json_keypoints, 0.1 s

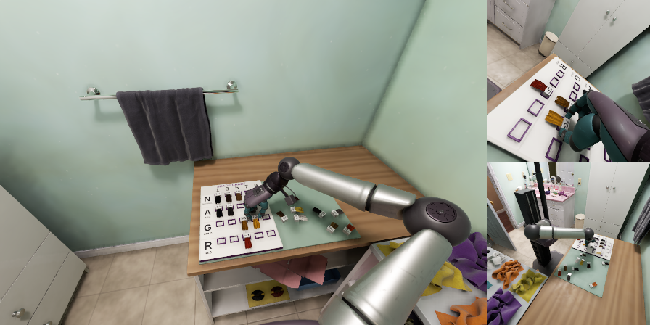R 472 72 40, 0 0 -100, -9 100 0, 11, tips 15 28 124, 16 62 125, 6 45 63, -10 43 56, -22 42 51. Base. Camera 28 146 638, 79 -6 -61, -7 -100 0
{"arm": {"points": [472.4, 72.0, 159.7, 473.6, 56.7, 39.7, 470.7, 87.2, 39.7], "thumb": [15.2, 27.8, 123.6], "index": [16.0, 62.3, 124.6], "middle": [6.2, 44.6, 62.5], "ring": [-10.2, 43.0, 55.9], "little": [-22.1, 42.0, 51.2]}, "base": [0.0, 0.0, 0.000]}

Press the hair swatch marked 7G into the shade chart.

{"arm": {"points": [472.9, 70.8, 173.9, 473.9, 53.7, 53.9, 470.9, 87.9, 53.9], "thumb": [15.2, 25.5, 123.5], "index": [15.9, 65.4, 124.5], "middle": [6.4, 44.3, 63.3], "ring": [-10.3, 43.1, 55.5], "little": [-21.7, 41.6, 50.8]}}
